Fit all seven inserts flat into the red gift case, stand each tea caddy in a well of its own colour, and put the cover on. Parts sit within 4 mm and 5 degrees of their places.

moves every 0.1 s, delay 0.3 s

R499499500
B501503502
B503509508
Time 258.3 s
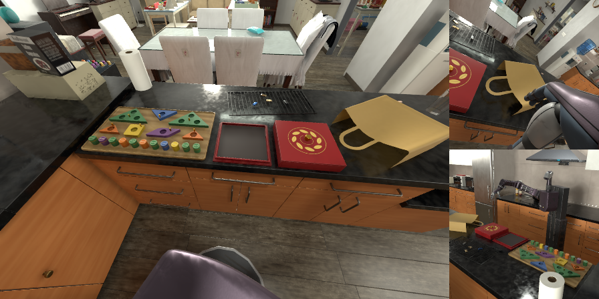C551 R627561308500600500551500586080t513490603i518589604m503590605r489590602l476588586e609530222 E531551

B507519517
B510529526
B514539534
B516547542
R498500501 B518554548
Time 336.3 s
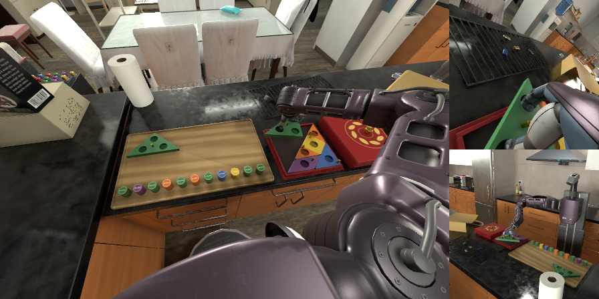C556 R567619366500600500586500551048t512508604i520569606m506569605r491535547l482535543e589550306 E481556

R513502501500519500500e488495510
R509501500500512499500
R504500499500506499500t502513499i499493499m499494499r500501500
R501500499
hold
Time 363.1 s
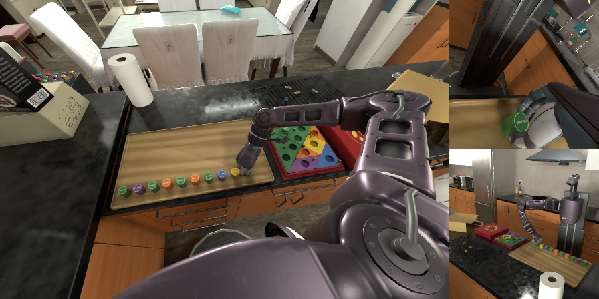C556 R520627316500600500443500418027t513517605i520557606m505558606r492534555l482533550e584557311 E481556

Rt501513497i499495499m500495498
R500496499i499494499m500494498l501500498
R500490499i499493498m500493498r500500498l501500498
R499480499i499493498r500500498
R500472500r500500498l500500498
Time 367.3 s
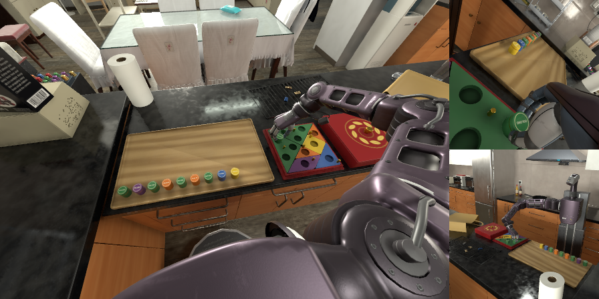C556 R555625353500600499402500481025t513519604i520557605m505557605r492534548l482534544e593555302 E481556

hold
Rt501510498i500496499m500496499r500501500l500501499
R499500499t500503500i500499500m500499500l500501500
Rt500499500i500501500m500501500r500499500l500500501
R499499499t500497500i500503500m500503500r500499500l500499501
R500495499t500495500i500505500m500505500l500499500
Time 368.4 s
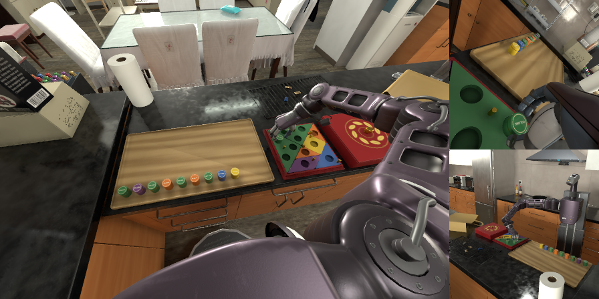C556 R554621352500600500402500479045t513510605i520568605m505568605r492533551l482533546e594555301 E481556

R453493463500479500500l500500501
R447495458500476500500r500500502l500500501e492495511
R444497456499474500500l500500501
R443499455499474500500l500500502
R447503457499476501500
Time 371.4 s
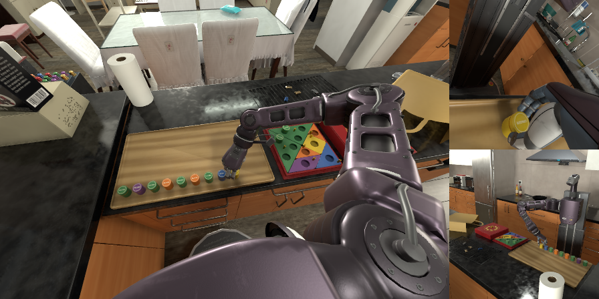C556 R508627314500600500443500418029t513517605i520559605m505559605r492534555l482533550e576557317 E481556

R500496500t501510498i499498499m500496498r500500498l500500499
R499490500t501513497i499497499m500495498l501500498
R499480499t501509498i499497499r500500497
R500472499500500499500i499496499l501501498
R507473502500502499500r500500498l500500498
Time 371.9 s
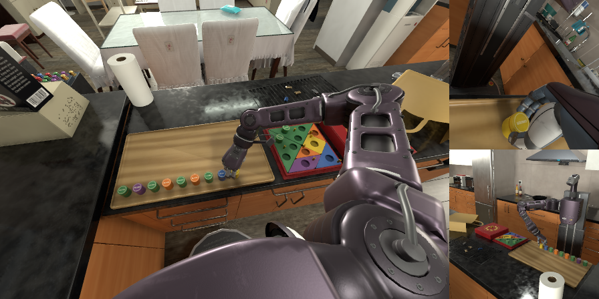C556 R508626314500600500443500418026t513519604i520558605m505558605r492534554l482533549e577556317 E481556

R516480505500506500500t500509498r500500498l500500498
R530488511500511500500i500496499m500495499r500500498l500500498e529493478
R543492517500515500500t500510498r500500498e535493471
R555494522500520500500r500500498l500501498
R563495524500522500500m500494498r500501498
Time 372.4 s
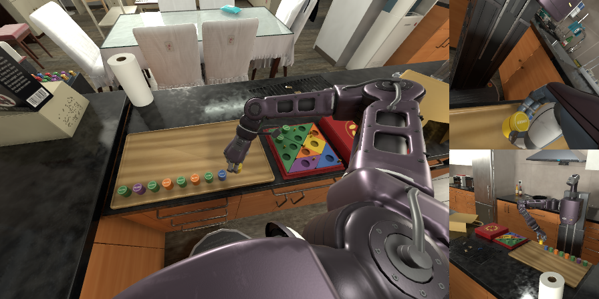C556 R514616316500600500437500422026t513519604i520558605m505558605r492533551l482533546e584552312 E481556

R567496526500524499500t501511498i499495499
R568497527500524499500t501512498m499493498l500501499
R567499527500524499500r499501499
R567500527500524499500
R567502528500524499500i499494499
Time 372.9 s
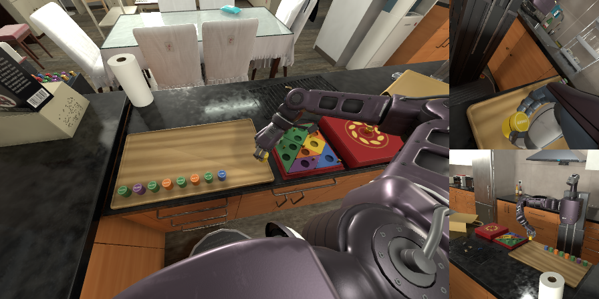C556 R539614327500600500416500446026t513519604i520557605m506558605r492534548l482534544e600552293 E481556

R567503527500524499500
R563504526500523499500
R558504524500521499500
R549505521500518499500
R538506516501514499500
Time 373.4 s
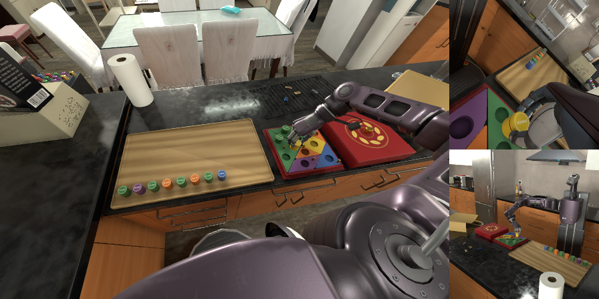C556 R571615340499600500402499482025t513519605i520557605m505557605r491535548l482535543e605553285 E481556

R525506512501509499500
R515504507501506499500
R506501504500503499500
hold
Rt500512497r500501499
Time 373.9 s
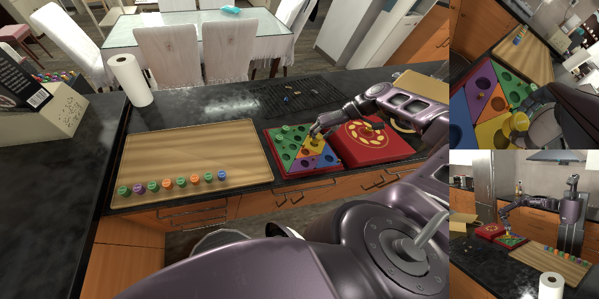C556 R591617348499600500400499506025t513519605i520557605m505557605r491535548l482535543e603554288 E481556

hold
hold
R498507500496500496500
R496514501491500493500
R496516501491500493500
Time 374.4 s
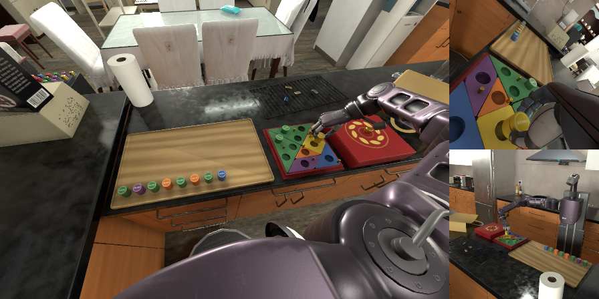C556 R592617349500600500400500508025t512519604i520557605m505557605r491536547l482535543e603554288 E481556

R496512501495500496500
R498507500499500499500
R498503499501500501500
R500502498504500504500
R501503498506500506500
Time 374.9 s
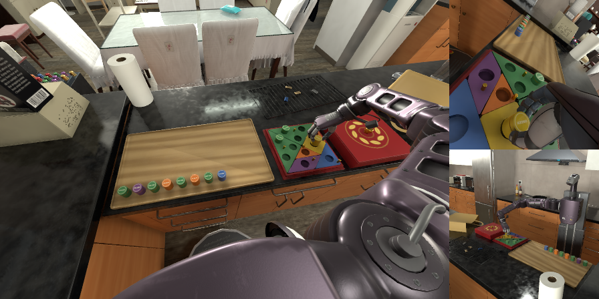C556 R592623349507599491401508508025t512519604i520557605m505557605r491536547l482535543e600555293 E481556

R502504498506500506500
R501505498505500505500
R500503499
hold
hold
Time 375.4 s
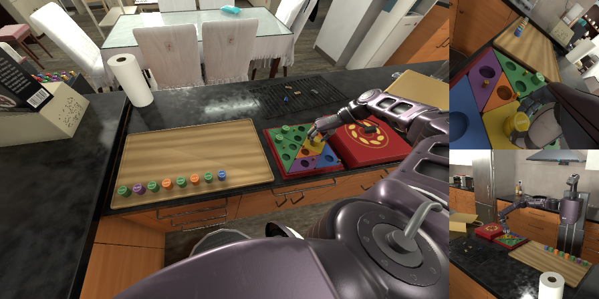C556 R592625349500600497400500508025t512519604i520557605m505557605r491536547l482535543e601556292 E481556

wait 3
R498499499
hold
hold
Rt499512498
hold
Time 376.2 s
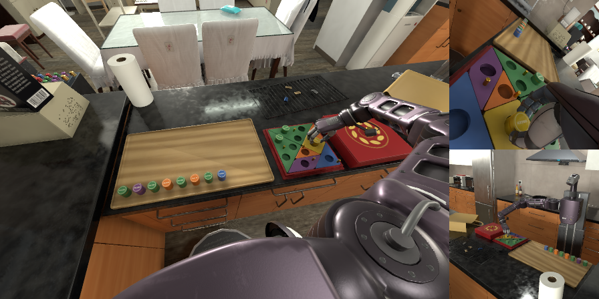C556 R592626349499600499400499508025t512519604i520557605m505557605r491536547l482535543e601556291 E481556

hold
R499500499t500506499i500498499m500497499
R499501499t501500500i500501500m500499500
Rt501498500i500503500m500502500
R499499499t501496500i500504500m500504500
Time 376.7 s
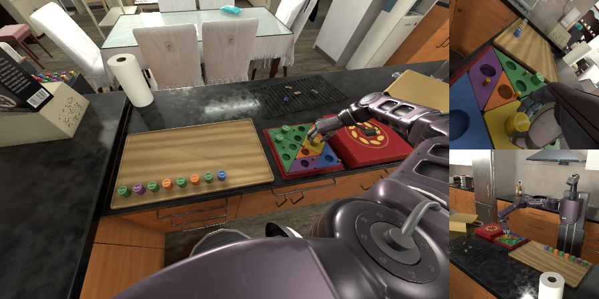C556 R592625349499600499400499508025t511519605i520557605m505557605r491536547l482535543e601556291 E481556

R499495499t501491499i500510500m500511499r500500501l500500501
R498490499t501492500m500510500r500497503l500499503
R491483497500498500500t501496500m500506500r500498505
R482480494500495500500r500499503l501499504
R468483488500490500500r500500502l500500503
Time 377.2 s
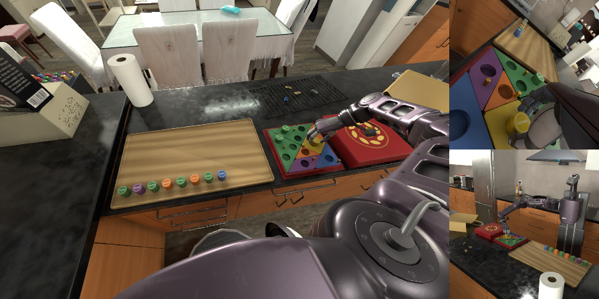C556 R592625348499600499400499508040t512512604i520565605m505565605r491536548l482535543e601556291 E481556

R456490483500486500500r500500502
R444494478500483500500m501500500
R436495476500481500500r500500502l500500501
R432496475500480500500r500500502
R430497474500479501500
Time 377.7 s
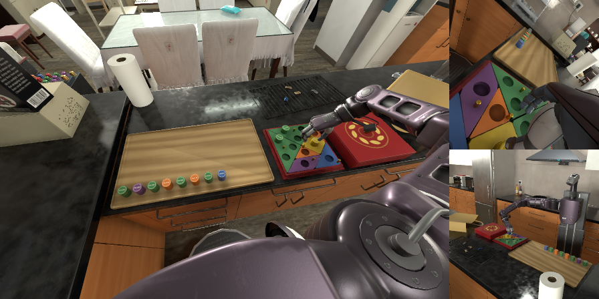C556 R579618344499600499400499494046t513510605i520568605m505569605r492534553l481534548e604554286 E481556

R430498474500478501500r500500502l501499501
R431499474500478501500r500500501e486501526
R431500474500479500500e480499532
R431501474500479500500
R431502474500479500500
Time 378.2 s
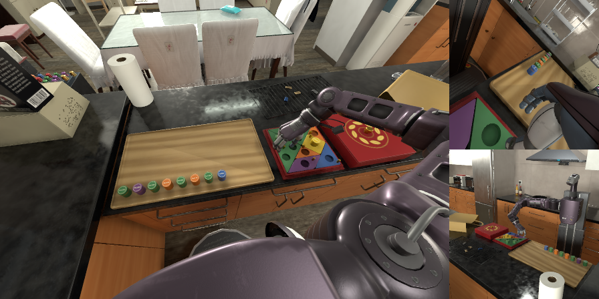C556 R548617332500600499408500461046t513510605i520568605m506569605r492533555l482533550e601554292 E481556

R432504474500479501500
R434504475500480501500
R440505477500482501500e454506537
R451506481500485500500e457505530
R461508484500488500500e463503523
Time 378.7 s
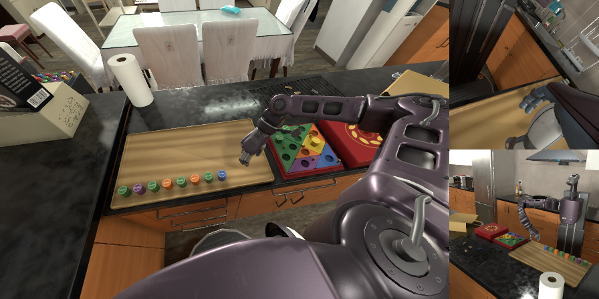C556 R516618320500600500426500432046t513510605i520568605m506569605r492533555l482533550e585556311 E481556

R473507489500492500500
R483505493500495501500
R492502496
R497500498
hold
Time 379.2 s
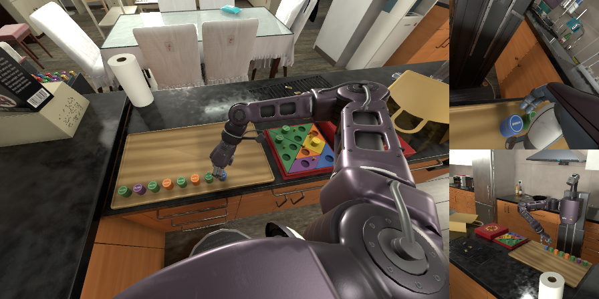C556 R497621312501600500442500419046t513510605i520568605m506569605r492533555l482533550e569558321 E481556

hold
hold
hold
R500500499
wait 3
R500506499t500505500i500495500m500495500
R500512499500500499500
R500515499t500505500i500495500m500495500
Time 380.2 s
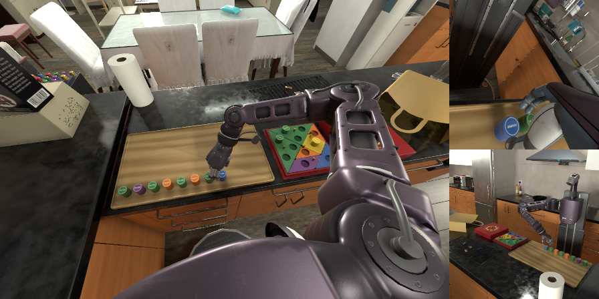C556 R496621312500600500443500418046t513510605i520568605m506569605r492533555l482533550e568558321 E481556

R500513499t500504500i500495500m500495500
R500509499t500504500i500495500m500495500
R500505499t500504500i500495500m500495500
R499502499t500504500i500495500m500495500
Rt499500500i500495500m500495500
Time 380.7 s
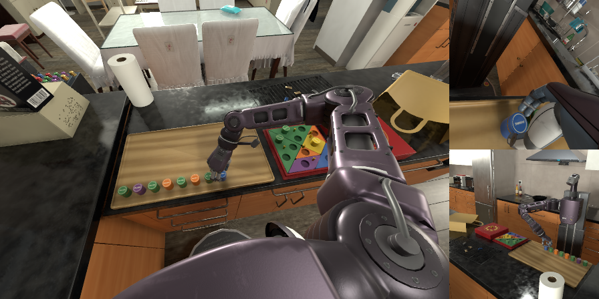C556 R496627312501600499443500418031t513517605i520560605m506561605r492533555l482533550e567561321 E481556

Rt500503499i500499499m500499499
Rt500509498i500498499m499498498r500501498l500500499
R500496499t501515497i499497499m499496498r500500497l500500498
R499490499t501513497i499495499l501500498
R499479499i499494499m500494499r500500498l501500498
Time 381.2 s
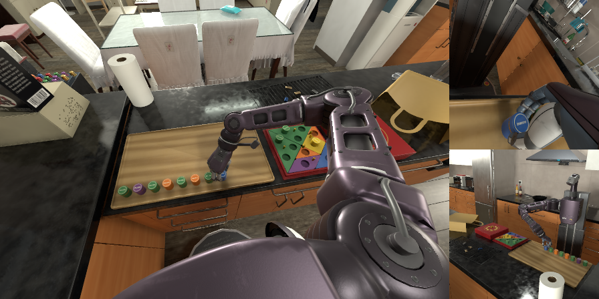C556 R496628312500600500443500418027t513518604i520557605m505558605r492534555l482533550e567561321 E481556

R500472499m500493498r500500498l501500498
R508473501500502500500t501511498r500500498l500500498
R517480502500505500500r500500498l500500498
R533488505500509500500e535490480
R547493507500513500500m500494498r500500498l500500498e547491469
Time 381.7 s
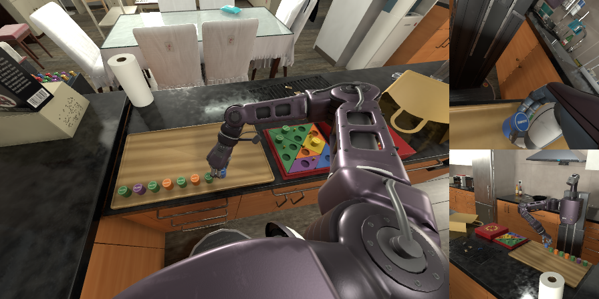C556 R497619312500600500442500418025t513520604i520558605m505558605r492533551l483533546e570557320 E481556

R560495510500517500500e555493457
R568495511500520500500e555496448
R572496512500521499500r500501499l500501499
R573497512500521499500
R573498512500521499500
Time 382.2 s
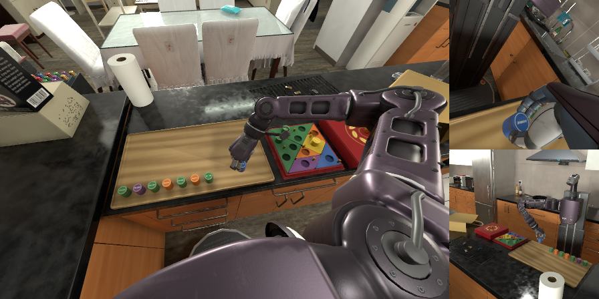C556 R523614317499600500423500436025t513519604i520557605m505558605r492533549l482533544e591554305 E481556

R573498513500520499500
R573499513500521499500t500512497r500501499l500501499
R574501513500521499500
R574502513500521499500e509500470
R572503513500520499500e505501479
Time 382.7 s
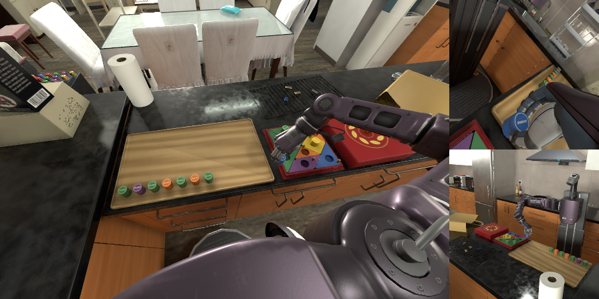C556 R554614322500600500407500462025t513519604i520557605m505558605r492534548l482534543e607552280 E481556

R569504513500520499500r499501499e502503487
R564504512500518499500
R553505510500515499500
R541506508500512499500
R527505506500508499500
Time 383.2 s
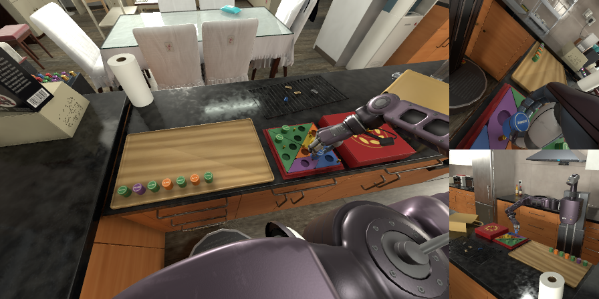C556 R588615328499600500400499495025t513519604i520557605m505558605r491536547l482535542e610553270 E481556

R517503504500505499500
R507501502
R502500501
hold
R499499501500500499500
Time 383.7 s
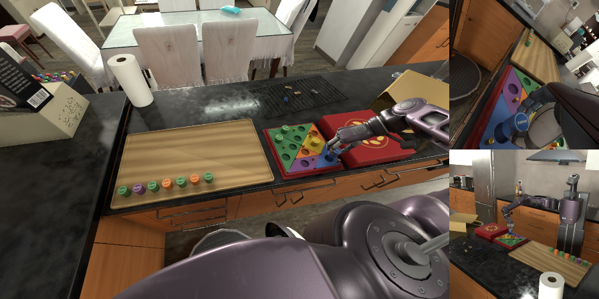C556 R601617331499600500400499508025t513519604i520557605m505558605r491536547l482535542e609553271 E481556

hold
hold
R497507500495500496500
R496514501491500494500
R496517501491500494500
R497513501495500496500
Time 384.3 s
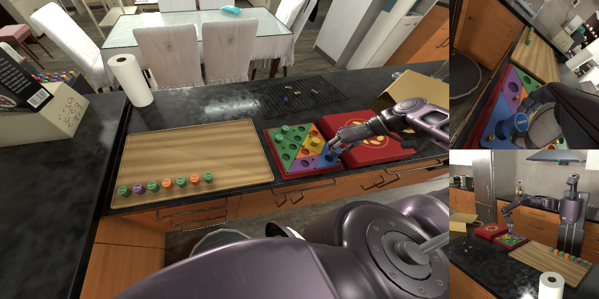C556 R602618331501600498400502508025t513519604i520557605m505558605r491536547l482535542e609553272 E481556

R498507500
R498502500501500501500
R500502499504500504500
R501503498506500506500
R502505497506500506500
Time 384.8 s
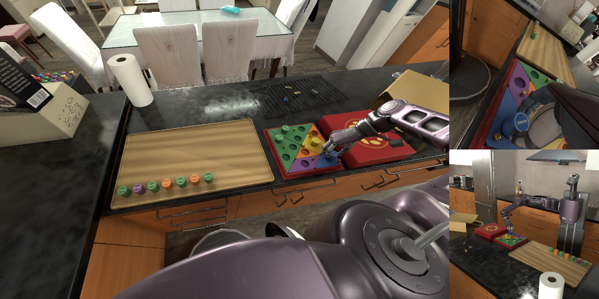C556 R601623331507599490401508507025t513519604i520557605m505558605r491536547l482535542e608553277 E481556

R501505498504500505500
hold
hold
hold
hold
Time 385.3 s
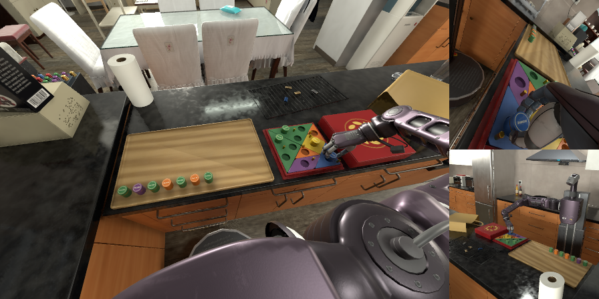C556 R601625331499600497400499508025t513519604i520557605m505558605r491536547l482535542e608554276 E481556

hold
hold
R498499500
hold
hold
hold
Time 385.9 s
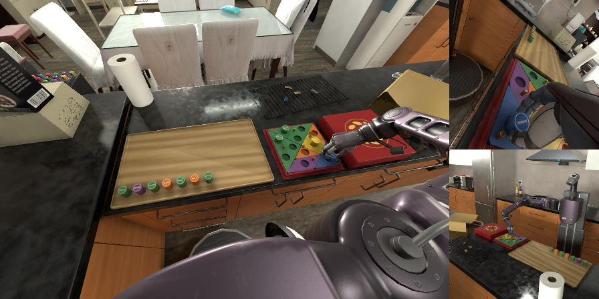C556 R601625331499600497400499508025t513519604i520557605m505558605r491536547l482535542e608554276 E481556

R498500499t500506499i500497499m500497499
R498501499t500501500i500499500m500499500
Rt500498500i500502500m500502500
R499499500t500496500i500505500m500504500
R499495500t500491500i500511500m500511500r500500501l500500501
R498490500r500498505l501498504
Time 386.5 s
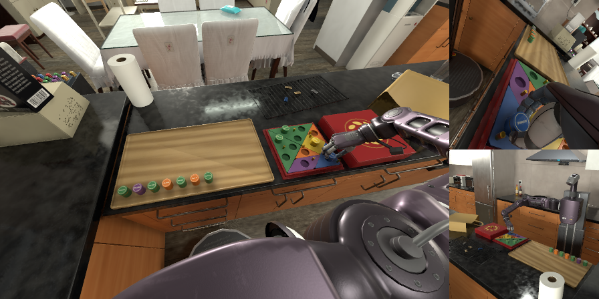C556 R601626331499600497400499508027t512518605i520558605m505558605r491536547l482535542e608554276 E481556

R491483498501498500500t500495500m500506500r500499504l500499503
R481480496501496500500t500499500r500498504l501499505
R466484494500492500500r500500504
R452491492500488500500r500500504l501499503
R439495490500485500500
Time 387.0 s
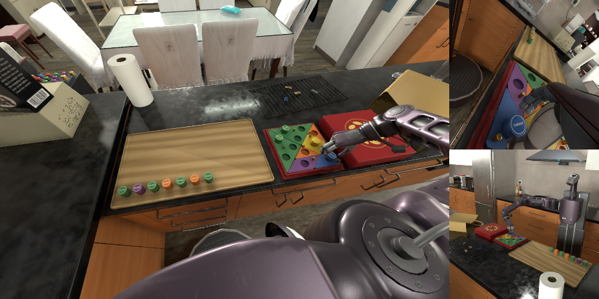C556 R598621330499600498400499505047t512509605i520569605m505569605r491534551l482534546e609553273 E481556

R431496488501483501500l500500501
R426496487500481501500r500500501l500500501
R425497487500481501500
R425497488500481501500
R425498487501482501500
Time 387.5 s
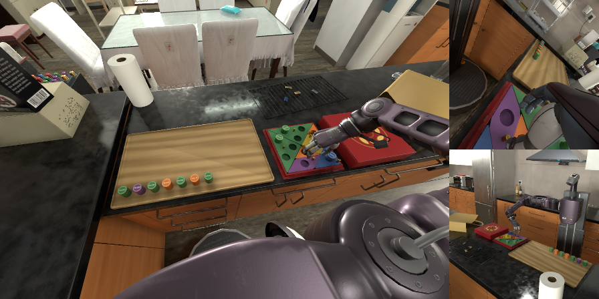C556 R574618326500600498401499485046t512510605i520569605m505569605r491534555l482533550e609552273 E481556

R426499487500482501500
R426500487500482500500e475504549
R426501488500481500500e467501554
R425502488501481500500
R425503487501481501500
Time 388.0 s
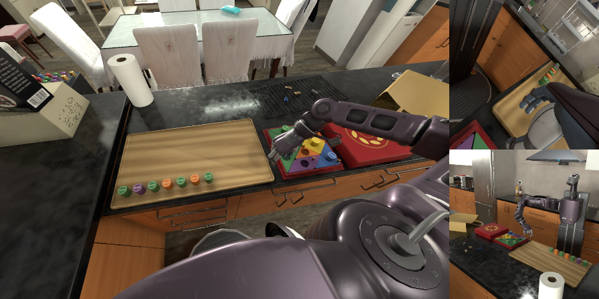C556 R540617320500600499410499456046t512510605i520569605m505569605r491534555l482533550e601554291 E481556

R427503486500482501500
R431504487500483501500e439505546
R435505488500484500500
R446507490501487500500
R456508491501489501500
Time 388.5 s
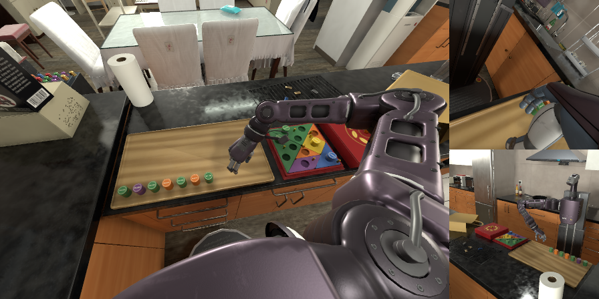C556 R506618314500600499428500431046t512510605i520569605m505569605r491534555l482533550e577556316 E481556

R471507494500493501500
R482504496500496501500
R492502498500498500500
hold
R499499499
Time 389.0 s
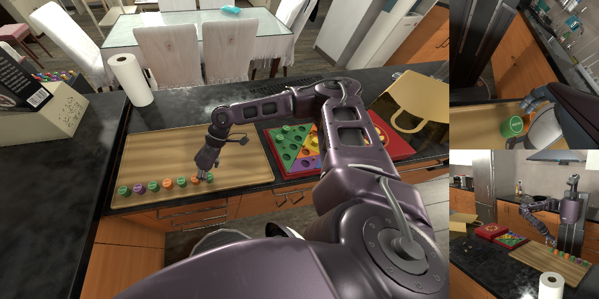C556 R485621310500600500442500418046t512510605i520569605m505569605r491534555l482533550e558559325 E481556

hold
hold
hold
hold
R500500499
hold
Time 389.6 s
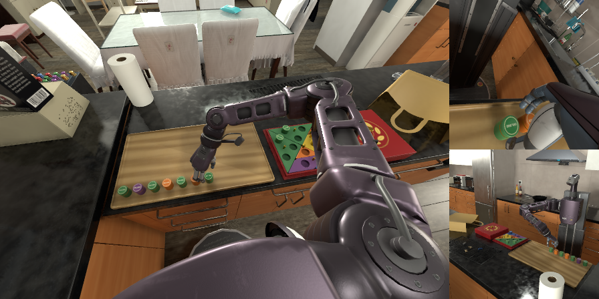C556 R483621310500600500443500418046t512510605i520569605m505569605r491534555l482533550e557559325 E481556

hold
R500500499
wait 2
R500506498t500505500i500495500m500495500
R500512498
R500515498t500505500i500495500m500495500e498505500
R500514498t500504500i500495500m500495500
R500510499t500504500i500495500m500495500
R500506499t500504500i500495500m500495500
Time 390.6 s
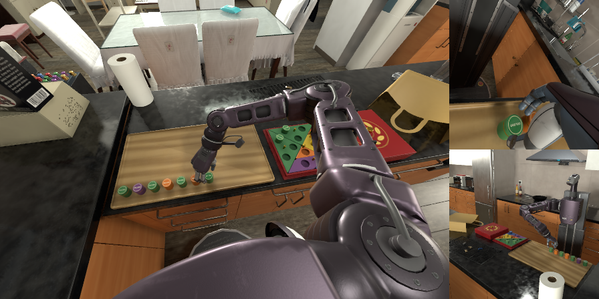C556 R484625310500600500443500418037t512514605i520564605m505564605r491534555l482533550e557561325 E481556

Rt500504500i500495500m500495500
Rt500505500i500495500m500495500
Rt500502500i500499500m500499500
Rt501507498i500498499m500498498r500500499l500500499
Rt501512497i499496499m500496498r500500497l500500498
R499499499t501513497i499494499m500494498l501500498
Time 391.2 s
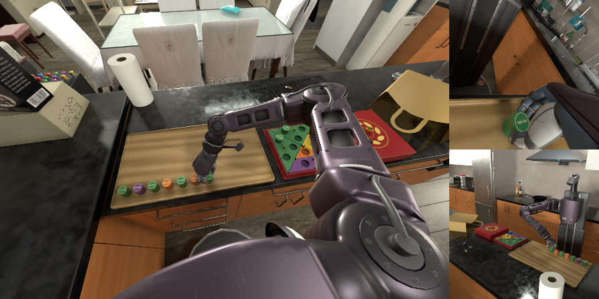C556 R484628310500600500443500418027t512518605i520558606m505558606r491534555l482533550e556562325 E481556

R499495499i499493498m500493498l501501498
R499489499r500500498l501501498
R499480499r500500498
R501473499r500500498l500500498
R507473501500502500500
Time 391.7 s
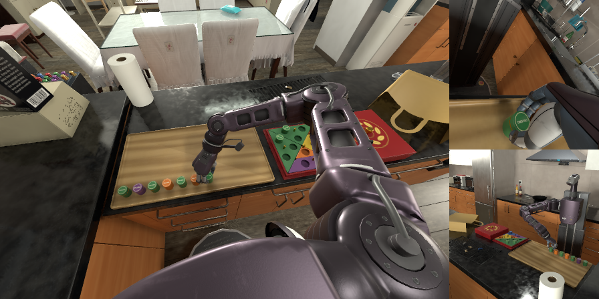C556 R484626310500600500443500418025t513519604i520557605m505558605r491534552l483533547e557561325 E481556

R517479504500504500500i499494499r500500498l500500498
R532487508500506500500e535489487
R545492513500509500500e547491479
R559494517500512500500r500501498l500501499e557494469
R567495518500513500500e560495461
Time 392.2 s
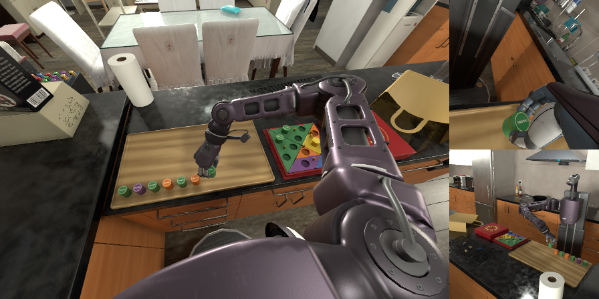C556 R490616311500600500440500420025t513519604i520558605m505558605r492534549l482534545e565555323 E481556

R570497519500514499500
R570498520500514499500
R570500521500514499500
R571502521500514499500
R568503519500513499500
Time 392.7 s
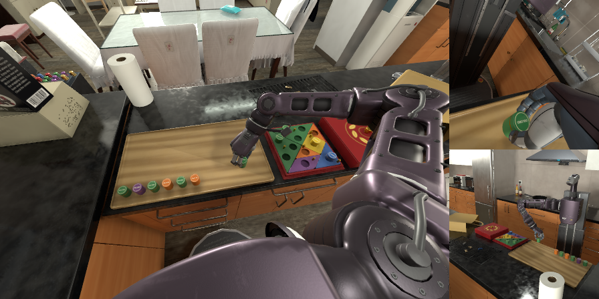C556 R520614320500600500424500435025t513519604i520557605m505558605r492535548l482535544e590553305 E481556

R562505518500512499500
R553506515500510499500
R541507512500508499500
R528505509500506499500
R516503506500504499500
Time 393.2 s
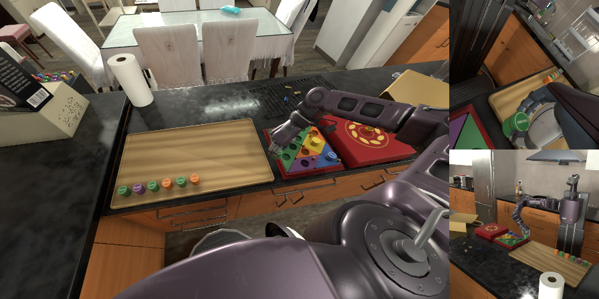C556 R551615329499600500412499452025t513519604i520557605m505558605r492535548l482535544e602553289 E481556

R507502503
hold
hold
hold
hold
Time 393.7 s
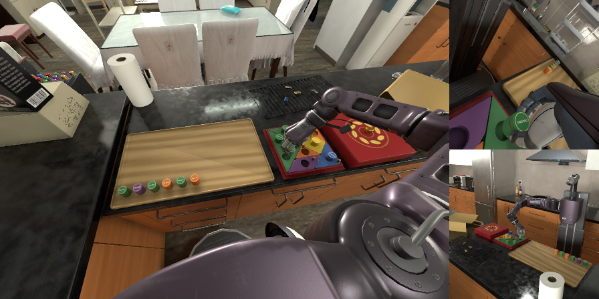C556 R559617332500600500410500457025t513519604i520557605m505558605r492535548l482535544e603553287 E481556

R499499499
R498503499499500497500
R496510500497500492500
R495515500496500489500
R496515500497500491500
R497510500
R498505500500500500500
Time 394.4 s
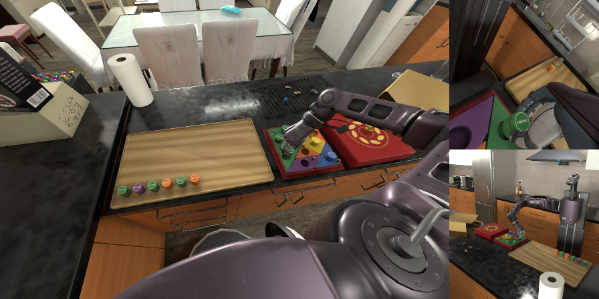C556 R559620332508600497410506457025t513519604i520557605m505558605r492535548l482535544e602554290 E481556

R499502499501500504500
R501502498501500507500
R503504499502500508500
R503505499502500507500
R502505500502500505500
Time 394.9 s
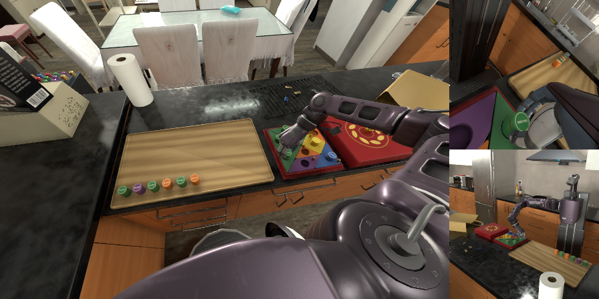C556 R559624332506600496410504457025t513519604i520557605m505558605r492535548l482535544e601555291 E481556

hold
hold
hold
R499500499t500509498i500495499m500496499r500501499l500500499
Rt500503500i500498500m500499500r500501500l500500499
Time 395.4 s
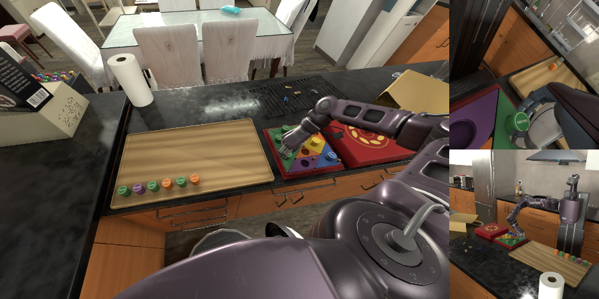C556 R559625332500600499410500457025t513519604i520557605m505558605r492535548l482535544e602555290 E481556

Rt500499500i500501500m500501500r500499500l500500501
Rt500497500i499503500m500503500r500499500l500500501
R499495500t500495500i500505500m500505500
R498490499t500490500i500510500m500510500r500500503l500500501
R492483497500499500500t500494500r500499503l501498503
R482480495500497500500m500505500r500501504
